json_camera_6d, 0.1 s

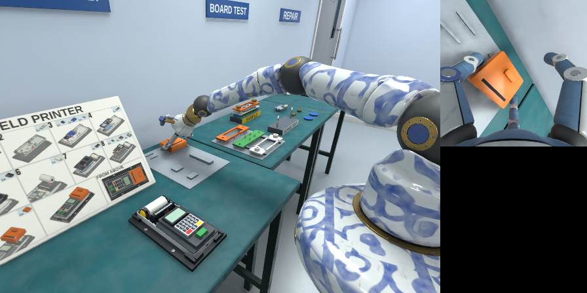R -205 -41 988, -60 39 70, 28 -73 63, 113, tips 0 -65 147, 56 32 147, -56 32 147. Base. Camera 469, 2 -89 -45
{"arm": {"position": [-0.205, -0.041, 0.988], "rotation": [-0.754, -0.570, -0.325, 0.277, -0.725, 0.630], "gripper": 0.113, "thumb": [0.000, -0.065, 0.147], "index": [0.056, 0.032, 0.147], "middle": [-0.056, 0.032, 0.147]}, "base": [0.000, 0.000, 0.000]}

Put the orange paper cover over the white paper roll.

{"arm": {"position": [-0.204, -0.040, 0.987], "rotation": [-0.753, -0.570, -0.330, 0.278, -0.730, 0.625], "gripper": 0.097, "thumb": [0.000, -0.057, 0.147], "index": [0.047, 0.027, 0.147], "middle": [-0.048, 0.028, 0.147]}, "base": [0.000, 0.000, -0.001]}
